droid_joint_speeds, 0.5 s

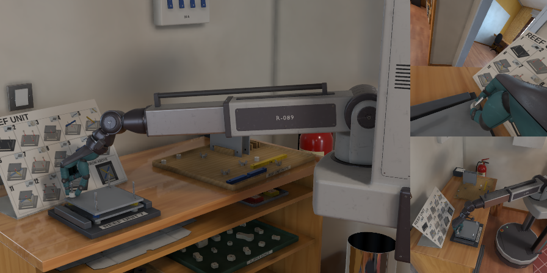R joints -16 85 197 13 -47 -6, 792 273 75, -3 15 -99, 94 34 3, 0, tips 16 36 122, 16 63 122, 7 33 70, -8 28 64, -17 31 57. Torso joints 684. Base. Camera -214 1448 627, 43 -86 -25, -90 -45 -1

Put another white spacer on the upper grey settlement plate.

[0.00, -0.01, 0.001, 0.00, 0.01, 0.00, 1.00, -0.002, -0.024, 0.008, -0.004, 0.022, 0.006, 0.000, 0.000, 0.000, 0.001, -0.001, 0.004, 0.000, 0.000, 0.000, 0.000, 0.000, 0.000, 0.000]
